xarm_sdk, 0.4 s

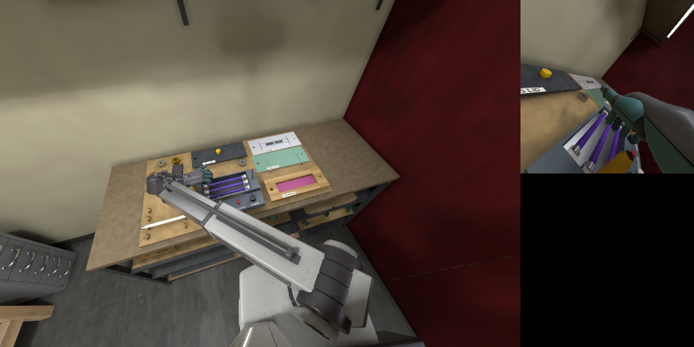R 546 390 935, 19 -36 -91, 41 -82 40, 0, tips 65 96 80, 22 63 102, 5 64 108, -12 60 102, -29 55 90. Base. Camera 27 166 1658, 60 -6 -80, -9 -100 0
arm.set_servo_cartesian([546.4, 390.0, 934.9, 156.2, -0.3, 26.9])
arm.set_gripper_position(0)
arm.move_thumb(64.6, 96.0, 80.0)
arm.move_index(22.3, 62.9, 102.1)
arm.move_middle(4.8, 64.2, 107.7)
arm.move_ring(-12.3, 59.5, 102.5)
arm.move_little(-29.4, 54.7, 89.8)
base.move(0.0, 0.0, 0.0)

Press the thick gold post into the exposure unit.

arm.set_servo_cartesian([542.0, 414.1, 903.9, 156.5, -0.2, 26.9])
arm.move_thumb(64.4, 96.1, 80.2)
arm.move_index(22.3, 63.1, 101.9)
arm.move_middle(4.8, 64.3, 107.8)
arm.move_ring(-11.5, 59.3, 102.4)
arm.move_little(-29.1, 55.4, 89.5)
base.move(-0.1, -0.1, 0.0)
